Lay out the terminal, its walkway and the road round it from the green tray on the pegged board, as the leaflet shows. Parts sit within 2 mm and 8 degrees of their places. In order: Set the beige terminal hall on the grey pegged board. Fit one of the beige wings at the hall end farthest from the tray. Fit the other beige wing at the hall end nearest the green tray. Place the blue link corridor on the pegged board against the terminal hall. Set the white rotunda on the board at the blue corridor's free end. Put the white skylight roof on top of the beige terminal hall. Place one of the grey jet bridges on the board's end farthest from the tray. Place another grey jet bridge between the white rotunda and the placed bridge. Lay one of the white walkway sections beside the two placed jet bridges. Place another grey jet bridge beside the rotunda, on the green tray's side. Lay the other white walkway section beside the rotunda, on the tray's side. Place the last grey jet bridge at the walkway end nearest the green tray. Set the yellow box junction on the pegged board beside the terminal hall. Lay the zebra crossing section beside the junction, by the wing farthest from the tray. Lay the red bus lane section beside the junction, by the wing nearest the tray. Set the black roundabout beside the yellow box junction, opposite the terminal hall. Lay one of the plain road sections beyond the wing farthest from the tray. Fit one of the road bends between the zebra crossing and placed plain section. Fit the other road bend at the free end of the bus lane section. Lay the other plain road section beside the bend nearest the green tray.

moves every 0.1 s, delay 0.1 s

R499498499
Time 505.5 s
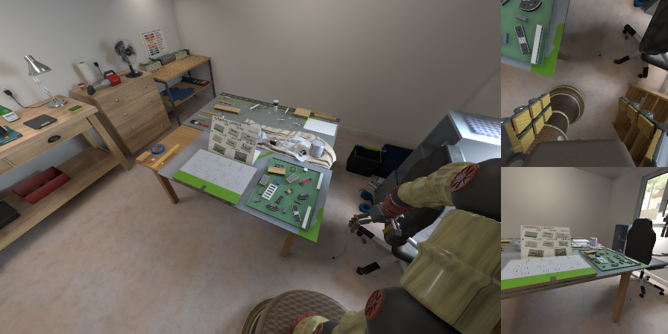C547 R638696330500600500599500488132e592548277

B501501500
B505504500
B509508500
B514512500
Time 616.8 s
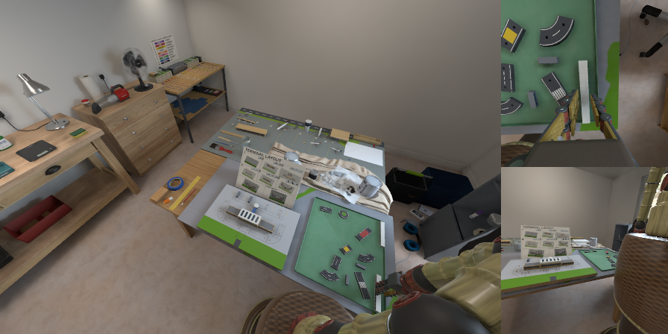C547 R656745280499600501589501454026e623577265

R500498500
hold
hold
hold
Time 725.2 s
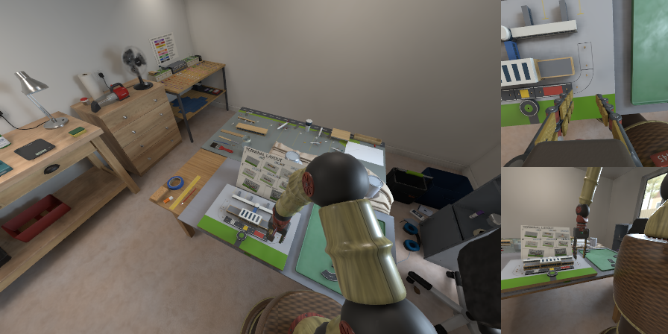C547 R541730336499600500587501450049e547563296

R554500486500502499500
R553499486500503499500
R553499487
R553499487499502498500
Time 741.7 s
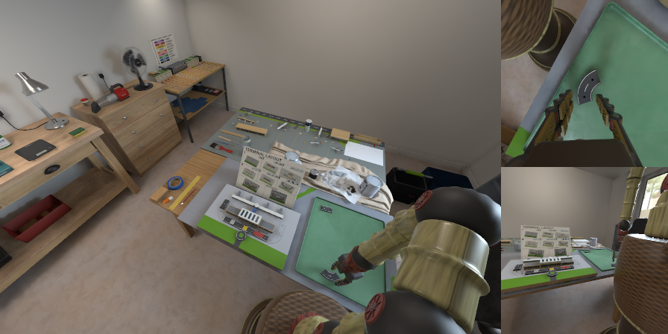C547 R611747297500600500484500599050e600574284

hold
R500503499
R500507500
R500508500
R500506499
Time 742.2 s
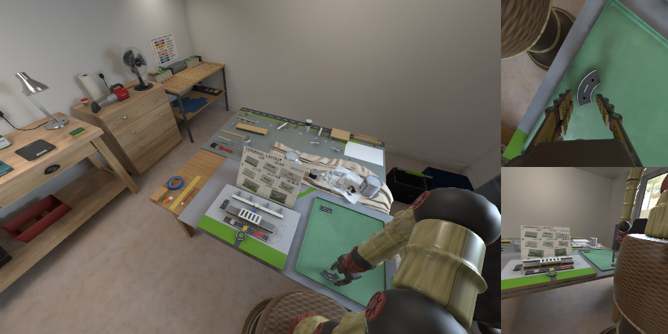C547 R611749297500600500484500599050e601576285

R499504498
R499503499
hold
R499500499
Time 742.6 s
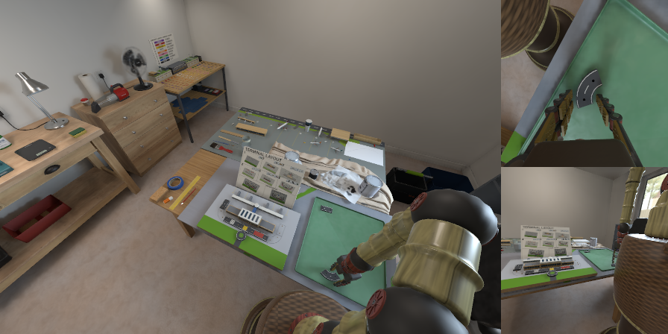C547 R611751297500600500485500599050e601578285

R499499499500500500477
hold
hold
hold
hold
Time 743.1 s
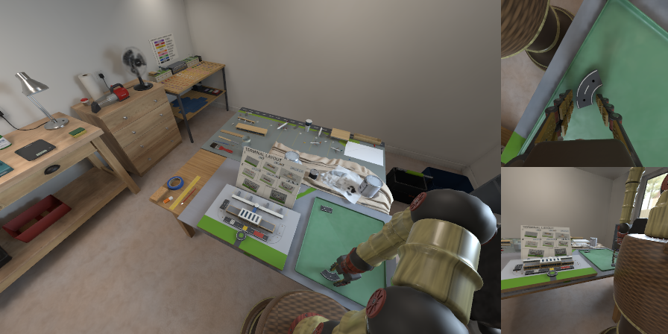C547 R611751297499600500484500599048e602579286

hold
hold
hold
hold
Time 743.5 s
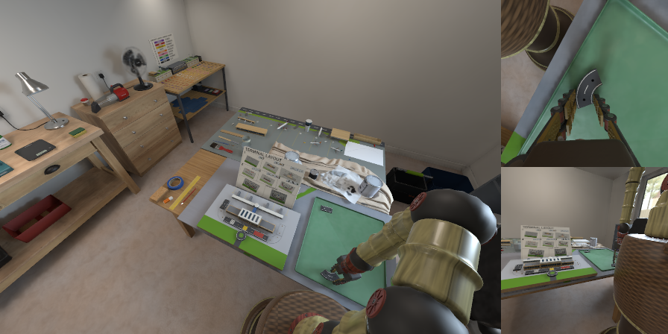C547 R611751297499600500484500599037e602579286

hold
R499485500
R498471500
R492460503500501499500
